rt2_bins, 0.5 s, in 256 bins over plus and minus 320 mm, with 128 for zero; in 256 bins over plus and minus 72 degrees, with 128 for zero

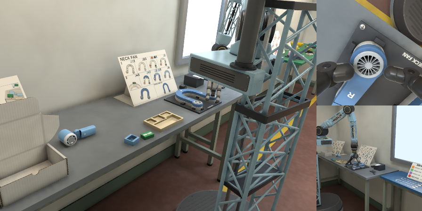R 430 -259 58, 0 0 -100, -66 75 0, 42, tips 0 -34 158, 30 119 162, 0 31 160, -30 125 157. Base. Camera -572 961 626, 72 -57 -40, -59 -80 7

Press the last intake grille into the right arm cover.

0 128 128 158 128 128 128 177 128 126 129 128 128 128 128 130 129 128 128 128 128 128 128
